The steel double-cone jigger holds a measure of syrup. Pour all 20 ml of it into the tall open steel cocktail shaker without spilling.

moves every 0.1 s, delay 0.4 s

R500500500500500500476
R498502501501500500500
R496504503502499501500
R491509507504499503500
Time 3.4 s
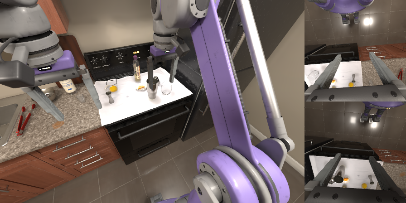C546 R512570337500600500410500457080e538557256 L457559292500600500410500457080e459557219

R485514512506498504500
R477521517508497506500
R470526521511497508500
R466530525512496508500
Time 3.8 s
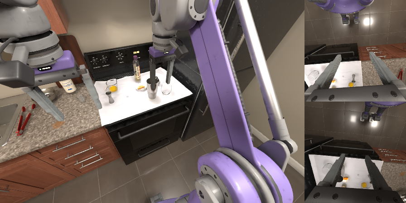C546 R511571338499600502410500456056e538557255 L457559292500600500410500457080e459557219

R464531526513496509500
R462532527513496509500
R462532526513496509500
R462531526512496509500
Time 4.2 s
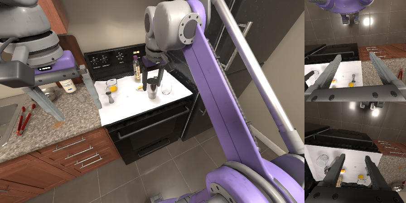C546 R498583347488598517413498451056e541556248 L457559292500600500410500457080e459557219

R463531526512497508500
R463531527512497508500
R463531526512496508500
R463531526511496508500
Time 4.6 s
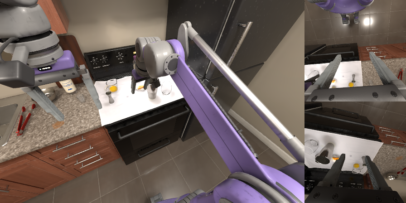C546 R482597358474591533416496446056e542556246 L457559292500600500410500457080e459557219

R463531526511496508500
R463532526511497508500
R464532525511497507500
R464532525511497507500
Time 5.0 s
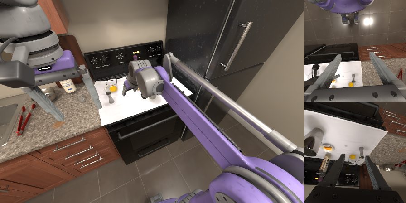C546 R466610370462580546419496441056e540556250 L457559292500600500410500457080e459557219

R465532525511496507500
R466532525510496507500
R468532524510497507500
R473529521509497506500
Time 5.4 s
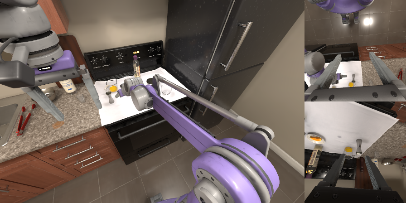C546 R450624380452567557423497437056e534558260 L457559292500600500410500457080e459557219

R480525517507498505500
R486519512504499503500
R491513508
R495507504
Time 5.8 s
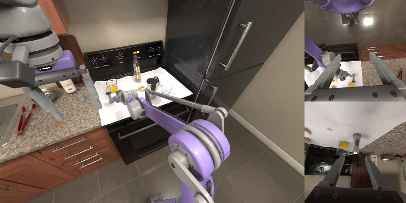C546 R436638391442553563426500433056e525563274 L456559292500600500410500457080e459557219

hold
R500501500
hold
hold
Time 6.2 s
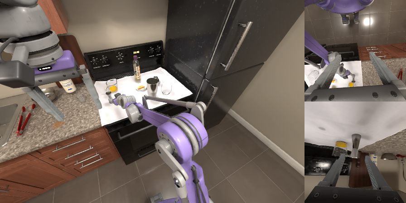C546 R432644394441549564427500432056e521566279 L457559292500600500410500457080e459557219

R499501502
R496503505
R490507511
R484512517
R480516521
R478517523
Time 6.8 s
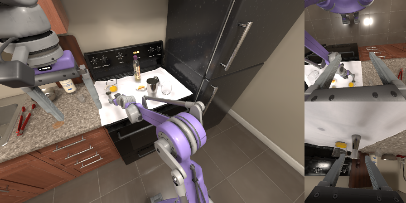C546 R432644395441549564427500432056e520567280 L457559292500600500410500457080e459557219

R479517523500499501500
R481516522
R485512518
R489508511
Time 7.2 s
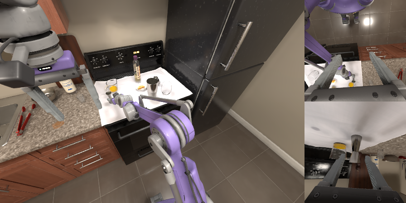C546 R424650403441549564427500432056e513575289 L457559292500600500410500457080e459557219

R495504505
hold
R500500501
hold
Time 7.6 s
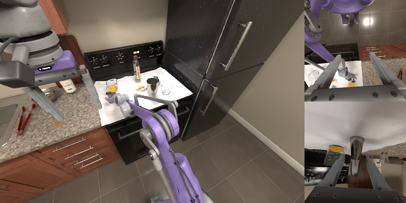C546 R417656411440548563427499431056e508583296 L457559292500600500410500457080e459557219

R500500500500500500460
R500500500500500500460
R500500500500500500460
R500500500500500500460
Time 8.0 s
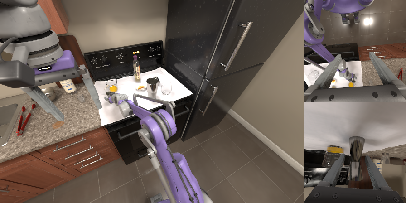C546 R416657412440548563427499431056e508583297 L457559292500600500410500457080e459557219

R500500500500500500465
hold
hold
R500498500
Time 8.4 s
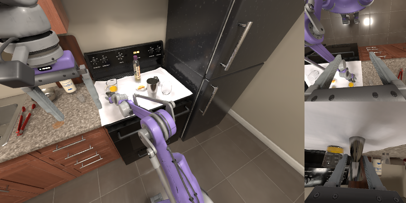C546 R416657412440548563427499431028e508583297 L457559292500600500410500457080e459557219

R501494500
R503487500
R505480500
R510473501
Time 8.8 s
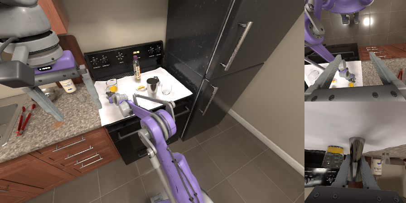C546 R416657412440548563427499431026e508583297 L457559292500600500410500457080e459557219

R516467502
R523465504501501500500
R527466504
R531468505
